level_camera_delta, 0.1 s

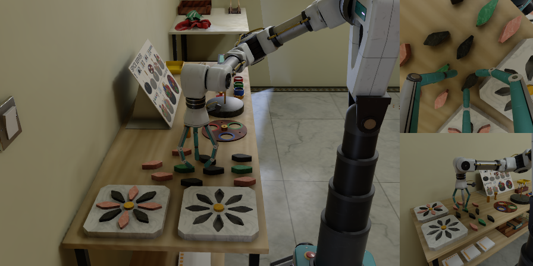R -24 713 1130, 0 100 0, 8 0 -100, 45, tips 0 -28 199, 25 15 199, -25 14 199. Camera 784, -1 47 88, 100 2 0

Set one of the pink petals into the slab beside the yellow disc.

R477504570500497500499t500500500i500500500m499500500
